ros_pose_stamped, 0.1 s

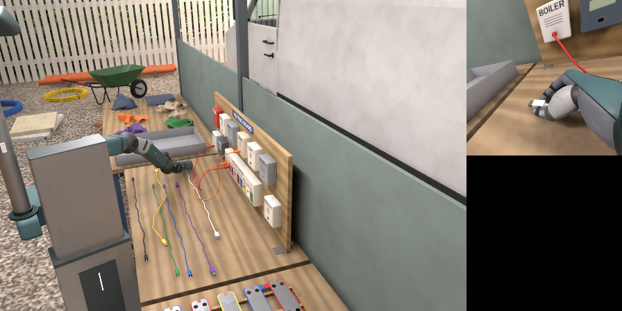R 506 -679 12, 80 -25 -54, -30 -95 0, 7, tips 16 31 124, 16 62 126, 6 44 74. Base. Camera -1367 160 964, 77 -49 -40, -55 -84 -4
pose: {position: {x: 0.5065, y: -0.6792, z: 0.0116}, orientation: {x: 0.868, y: -0.133, z: 0.473, w: 0.072}}
gripper: {position: 0.0066}
thumb: {thumb_x: 0.0161, thumb_y: 0.0312, thumb_z: 0.1244}
index: {index_x: 0.0158, index_y: 0.0619, index_z: 0.1260}
middle: {middle_x: 0.0063, middle_y: 0.0438, middle_z: 0.0742}
base: {forward: 0.0000, left: 0.0000, turn_left: 0.000}

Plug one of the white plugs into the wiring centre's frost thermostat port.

pose: {position: {x: 0.5064, y: -0.6790, z: 0.0103}, orientation: {x: 0.869, y: -0.135, z: 0.471, w: 0.073}}
gripper: {position: 0.0000}
thumb: {thumb_x: 0.0151, thumb_y: 0.0346, thumb_z: 0.1244}
index: {index_x: 0.0158, index_y: 0.0549, index_z: 0.1260}
middle: {middle_x: 0.0063, middle_y: 0.0437, middle_z: 0.0743}
